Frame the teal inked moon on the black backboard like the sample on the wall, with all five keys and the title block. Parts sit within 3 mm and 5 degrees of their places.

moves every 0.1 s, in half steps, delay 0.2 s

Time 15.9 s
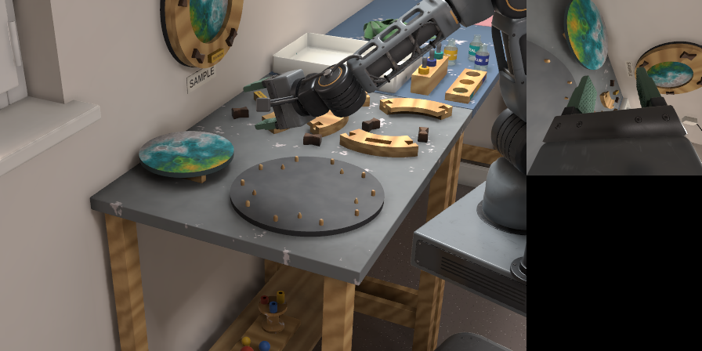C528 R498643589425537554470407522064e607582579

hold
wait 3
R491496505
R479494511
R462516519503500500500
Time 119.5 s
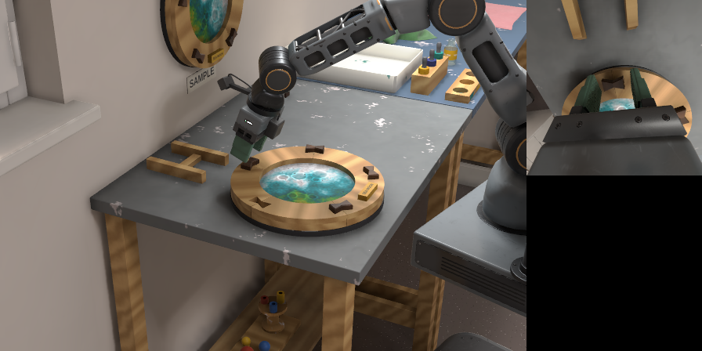C528 R493670602469594516546500589048e587591588

R520488623
R524490628
R522492630502498501500
R521496631
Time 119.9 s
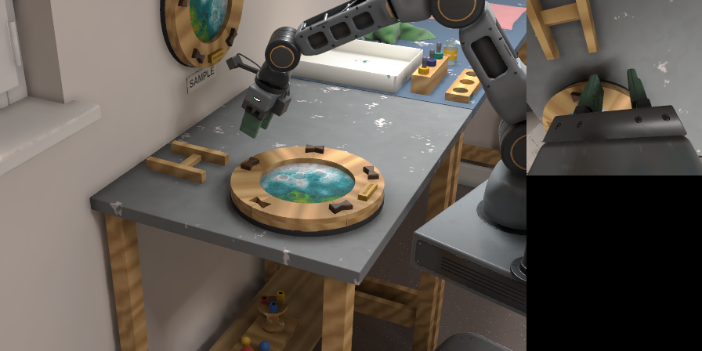C528 R497667626468593516545500589036e589590596

R521498631
R522500630502498501500
R521500629
R521500629
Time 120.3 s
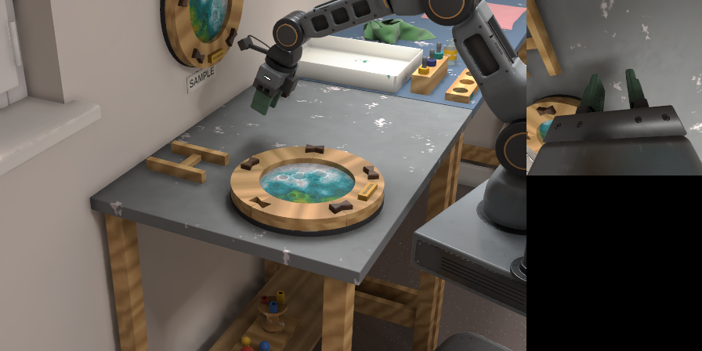C528 R502667656467593516544500590036e589593606

R521502629502500501500
R522504630502498501500
R522506630
R521510629
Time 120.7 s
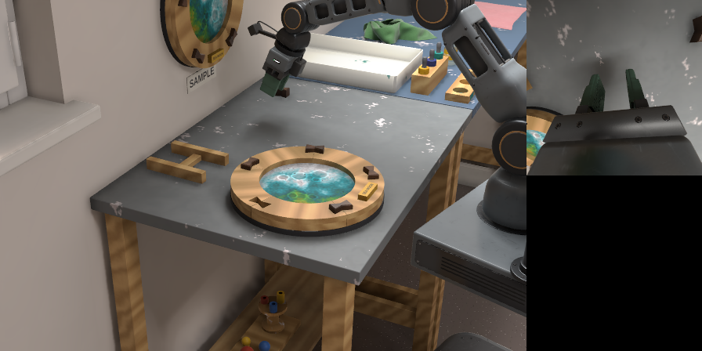C528 R507667683466593515543500590036e587600619

R520514626502500501500
R521520619
R516526592502498501500
R510528561
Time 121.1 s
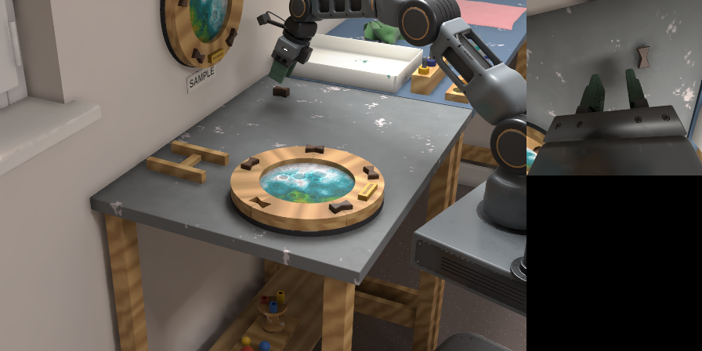C528 R511670705466593515542501591036e584616634

R502526530
R500524510
R499516502
R500508500
